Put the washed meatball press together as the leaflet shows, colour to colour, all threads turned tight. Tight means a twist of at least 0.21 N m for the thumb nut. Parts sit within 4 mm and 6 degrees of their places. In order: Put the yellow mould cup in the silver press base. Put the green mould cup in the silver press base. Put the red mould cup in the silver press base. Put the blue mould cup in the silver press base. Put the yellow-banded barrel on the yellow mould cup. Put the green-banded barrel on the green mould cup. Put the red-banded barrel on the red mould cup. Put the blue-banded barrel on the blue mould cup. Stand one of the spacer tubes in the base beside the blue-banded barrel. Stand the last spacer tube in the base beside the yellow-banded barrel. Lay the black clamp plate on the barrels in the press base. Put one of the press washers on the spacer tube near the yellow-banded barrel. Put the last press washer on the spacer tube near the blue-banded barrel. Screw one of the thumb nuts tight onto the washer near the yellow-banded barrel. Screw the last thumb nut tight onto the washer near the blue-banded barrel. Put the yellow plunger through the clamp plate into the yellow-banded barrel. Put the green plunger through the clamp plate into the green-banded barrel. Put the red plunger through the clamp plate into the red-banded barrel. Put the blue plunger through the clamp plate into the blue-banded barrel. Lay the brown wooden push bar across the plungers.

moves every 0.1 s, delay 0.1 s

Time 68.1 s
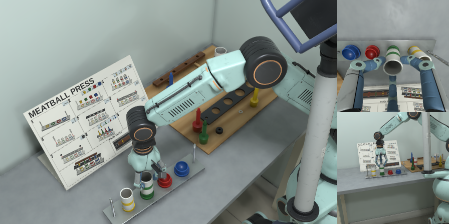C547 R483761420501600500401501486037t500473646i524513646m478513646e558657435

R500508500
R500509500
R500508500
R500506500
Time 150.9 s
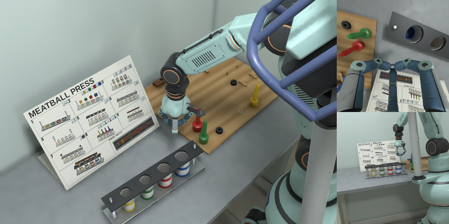C547 R506748459500600501411501455010t500486632i511506633m490506633e569631433

R472498455499502500500
R468500456499502500500
R466501457499502500500
R465502460499503500500
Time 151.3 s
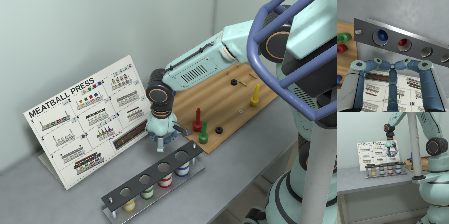C547 R492747438500600501409501458010t500486632i511506633m490506633e561634427

R464503461
R463503462499502501500
R463503462499502501500
R463502462499502501500
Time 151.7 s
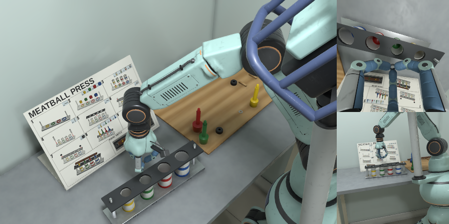C547 R477748421501600501408501461010t500486632i511506633m490506633e550641422

R463502461
R466504464500501500500
R470506469500501500500
R479509478499501501500
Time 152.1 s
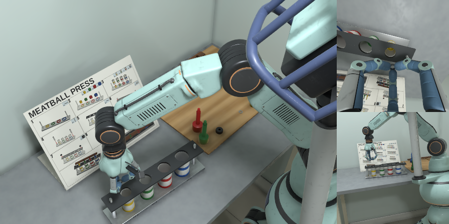C547 R462749404501600501407501463010t500486632i511506633m490506633e538651415

R489513489t500506497i490495493m508495493
R496512497
hold
R501501500
